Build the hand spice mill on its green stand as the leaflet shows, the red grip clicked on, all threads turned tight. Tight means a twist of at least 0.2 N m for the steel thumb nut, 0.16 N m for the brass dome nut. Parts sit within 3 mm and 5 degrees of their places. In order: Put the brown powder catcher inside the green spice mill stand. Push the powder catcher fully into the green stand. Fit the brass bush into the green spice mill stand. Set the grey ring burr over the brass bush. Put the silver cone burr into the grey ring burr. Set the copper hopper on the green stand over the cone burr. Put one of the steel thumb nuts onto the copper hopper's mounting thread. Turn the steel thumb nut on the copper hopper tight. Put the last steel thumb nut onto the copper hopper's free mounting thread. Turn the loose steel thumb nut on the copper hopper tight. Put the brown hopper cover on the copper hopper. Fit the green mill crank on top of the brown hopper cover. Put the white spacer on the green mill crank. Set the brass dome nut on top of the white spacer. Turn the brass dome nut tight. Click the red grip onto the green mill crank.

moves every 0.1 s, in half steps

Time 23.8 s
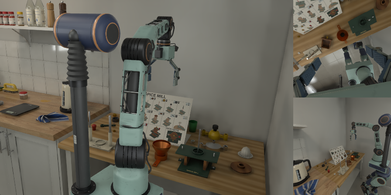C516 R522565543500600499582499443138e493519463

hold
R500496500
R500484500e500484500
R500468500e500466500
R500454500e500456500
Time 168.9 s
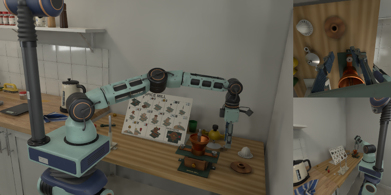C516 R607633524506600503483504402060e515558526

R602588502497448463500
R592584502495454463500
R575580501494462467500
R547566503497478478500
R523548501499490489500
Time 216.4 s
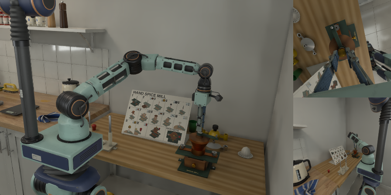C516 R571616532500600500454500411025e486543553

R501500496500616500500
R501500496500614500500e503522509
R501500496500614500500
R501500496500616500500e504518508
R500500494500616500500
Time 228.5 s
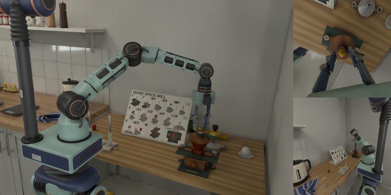C516 R571616531500600500594500534044e485531543

R500500500498416499500
R500500500500458500500
hold
hold
hold
R499502502
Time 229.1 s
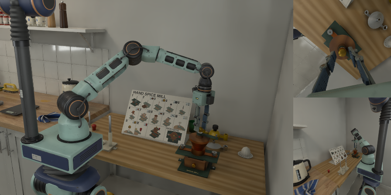C516 R571616531500600500580500559044e485530540

R499506502500502500460
R500504500500500500460
R500502500500500500460
R500500500501500498468
hold
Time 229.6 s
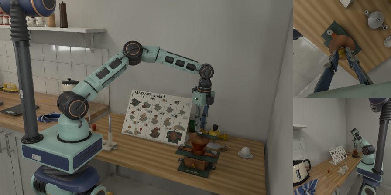C516 R571616531500600500581500559026e485530541

R500500500500500500500
R500500500500508500500
R500500500500548500500
R500500500500588500500e499516523
R500500500500606500500
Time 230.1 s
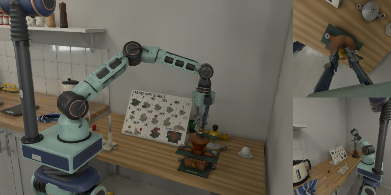C516 R571616531500600500596500528025e485531543

R500500500499610502500
R500500500500610500500e501522521
R500500500500612500500
R500500500501612503500
R501500498502614501500e503522518
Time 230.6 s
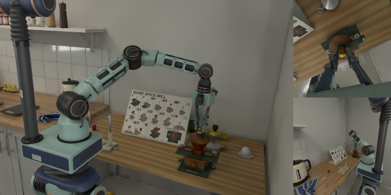C516 R571616531500600500579500439025e485536548

R500500500502612501500
R500500500500614500500
R500500500500610500500e503522516
R501500498502612501500
R501500498502610501500e505522512
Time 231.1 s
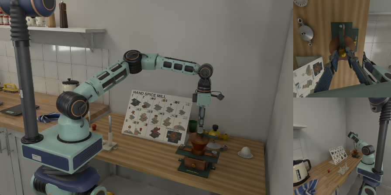C516 R571616532500600500474500403025e486542553

R501500498502610501500
R500500500500610500500
R500500500500614500500e503520511
R500500500502612501500
R500500500500612500500e503520509
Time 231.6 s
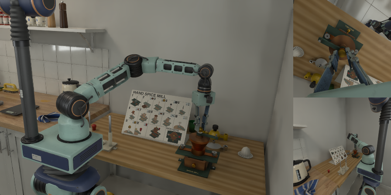C516 R571616532500600500403500475025e486547555

R501500498500612500500
R500500500500612500500e504518508
R500500500500612500500
R500500500500612500500e504520508
R500500500502610501500
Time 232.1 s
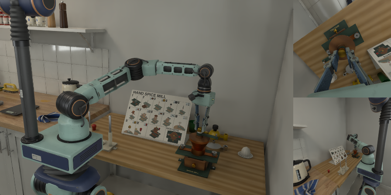C516 R571616532500600500430500572025e487552558

R500498500502612501500e503516503
R500498500500612500500
R500498500500604500500
R500498500502564501500e502506501
R500498500500522500500
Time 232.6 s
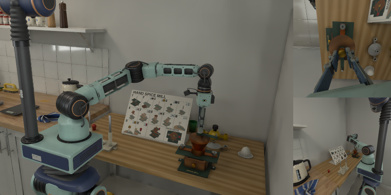C516 R571616532500600500514500599025e488556559

hold
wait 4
R501496498
hold
hold
R501496498500500500518
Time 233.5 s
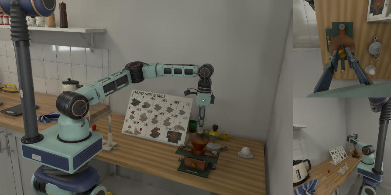C516 R571616532500600500516500599025e488556559

hold
hold
R499502502
hold
hold
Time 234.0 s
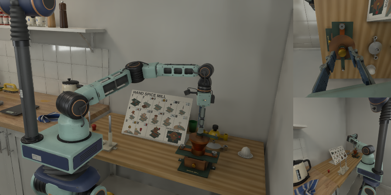C516 R571616532500600500516500599044e488556558

R500500500500476500500
R500496500500434500500e499492497
R500494500500406500500
R500496500500398500500e497486495
R500500500500398500500
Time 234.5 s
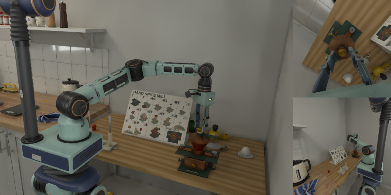C516 R571615531500600500448500585044e487553558

R500502500500396500500e497486495
R500498500500394500500
R498500499500398500500e495486496
R500500500501396498500
R500500500500396500500e496486494
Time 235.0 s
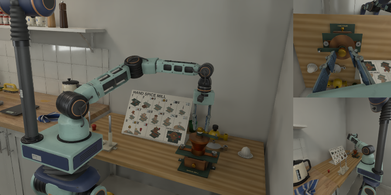C516 R571615532500600500400500503044e487549556

R500498500498396499500
R500500500498396499500
R500500500500396500500e499484491
R500500500500398500500
R500500500500398500500e499486491
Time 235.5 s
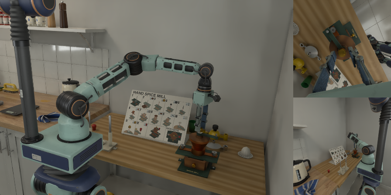C516 R571615531500600500434500425044e486544554

R500500500500396500500
R502498501500420500500
R500498500500460500500
hold
hold
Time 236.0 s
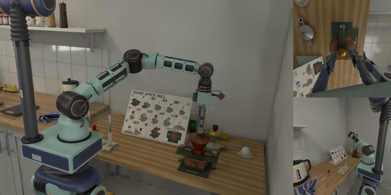C516 R571615531500600500485500401044e486541552

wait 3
R500502500
hold
R500502500
hold
hold
R500502500
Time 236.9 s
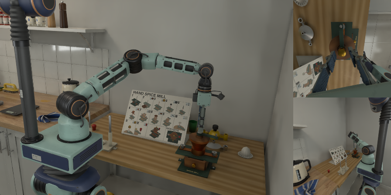C516 R571616531500600500485500401044e486541552

R502506501500500500460
R502504501500500500460
R500502500500500500460
R498500499500500500464
hold
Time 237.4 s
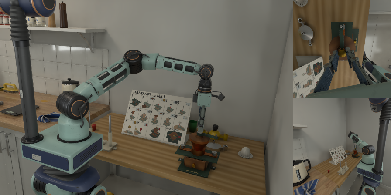C516 R571616531500600500485500401026e486542552

hold
R500500500500506500500
R500500500500538500500e499512508
R500500500500574500500
R500500500500588500500
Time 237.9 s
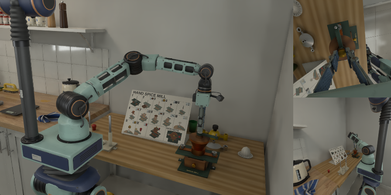C516 R571616531500600500457500410025e486543553

R500500500500592500500e500518513
R500500500500592500500
R500500500500590500500
R499500502500580500500e502512507
R499500502500570500500
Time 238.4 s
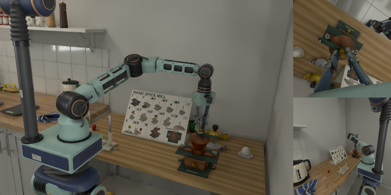C516 R571616531500600500404500471025e486547555

R499500502500564500500e502514507
R500500500502564501500
R500500500502564501500
R500500500500560500500
R502498501500538500500e503510503
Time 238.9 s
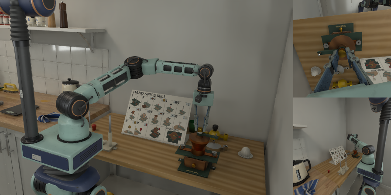C516 R571616531500600500403500525025e487550557

R502498501500514500500
hold
hold
R502498501500500500510
hold
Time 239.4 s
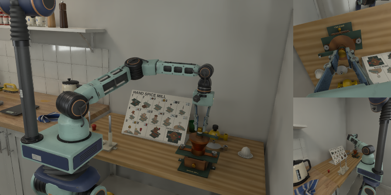C516 R571616531500600500406500535025e487551557

R500500500
hold
hold
hold
R500500500500500500464
hold
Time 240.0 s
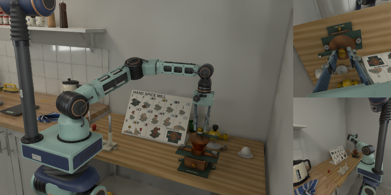C516 R571616532500600500406500535031e487551557

hold
hold
hold
hold
R500500500500512500500
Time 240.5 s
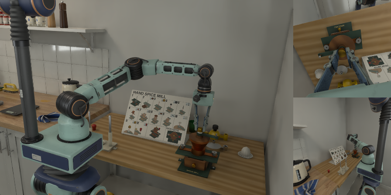C516 R571616532500600500407500536025e487551557

R500500500500532500500
R500500500500536500500
R500500500500520500500
hold
hold
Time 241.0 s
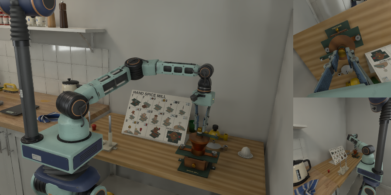C516 R571616532500600500414500551025e487551557

R500500500500504500510
hold
hold
hold
hold
hold
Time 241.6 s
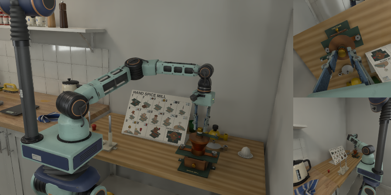C516 R571616532500600500415500553036e487551557

R500474500
R495450503500496500500
R474450515500484500500e475474511
R450468532500468500500e451476535
R420488552500450500500e421470554
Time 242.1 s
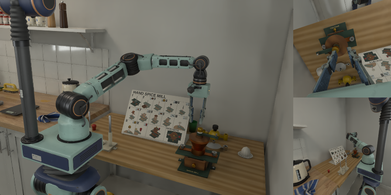C516 R564607536500600500407500537036e481546560

R397502563500438500500e397466563
R387516570500432500500e386470560
R387524570500428500503e381472550
R387528570500428500500e383474538
R384528572499428502506e382474527
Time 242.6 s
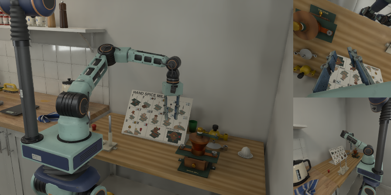C516 R533612556502600502404502473040e450537575

R384530572497428501500e384476515
R387530570500430500500e387478505
R387530569500430500503e392482496
R387532570500428500505e395482487
R389532571500430500500e401482481
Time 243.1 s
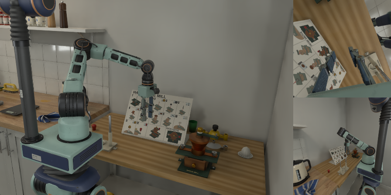C516 R505620573502600502437503422047e418531575

R389530569500432500503e407484474
R387532569500430500500e413488470
R387532569501430498500e420490468
R389532569501432498500e428492468
R389532569501430498500e437496467
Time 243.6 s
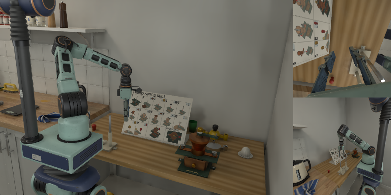C516 R472630595502600503506503400050e394528567

R387532570501428498500e443498469
R387530570501430498500e450500471
R386532572501430498500e456504475
R389534569503432499500e460510481
R392534568503432497500e464514486
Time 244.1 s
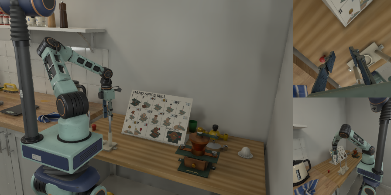C516 R441639614502600505567502426050e380530560

R392538568501432496500e469518492
R400542562501438498500e475524500
R416542553503446499500e480526504
R445540535503464499500
R469534519502482501500
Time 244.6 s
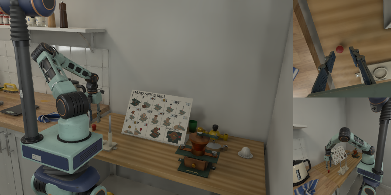C516 R419650628503600506594499465050e373537560

R489520509502492501500
hold
hold
hold
R500500500
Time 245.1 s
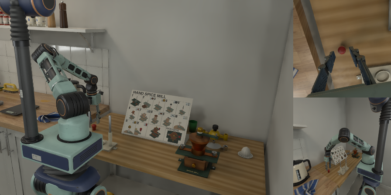C516 R418652628502600507594500467050e373538561

R500510500
R500526500
R499538502
R497538501
R498526499
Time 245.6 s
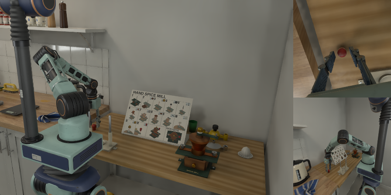C516 R418659629502600507594500467050e373541564

hold
hold
hold
R500500500500500500460
R500500500500500500460
R500500500500500500460
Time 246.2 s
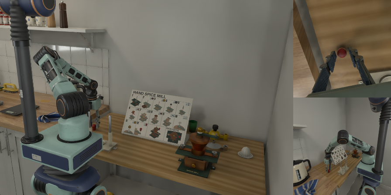C516 R418660628502600507594500467043e373542564

R500500500500500500462
hold
hold
hold
hold
R501480498e496494492
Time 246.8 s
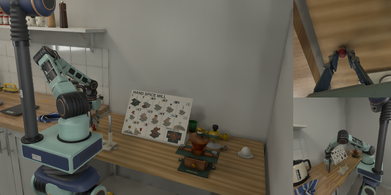C516 R418660628502600507594500467028e373542564

R508458496500502500500e497482484
R529444482500506500500
R555442467498508499500
R579444452497510501500
R594448442497514501500e538458493
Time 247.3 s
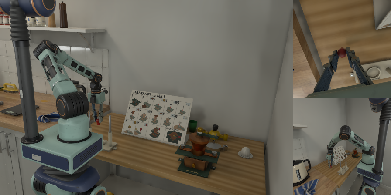C516 R429646622502600506592500462028e377532560

R604452437498514499500e539464498
R604456439498514499500e542468501
R604460439498516499500e547470503
R604462437496516499500e549474503
R605460435496514499500e551478506
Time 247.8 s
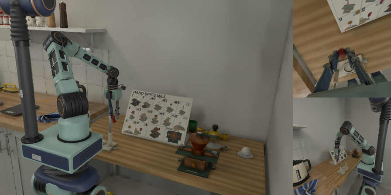C516 R454635606502600506586501450028e390522559

R607460436498514499500e554480507
R606462438498516499500e558484508
R604462437498516499500e560488509
R604462437498514499500e562488510
R604462437499514497500e566492511
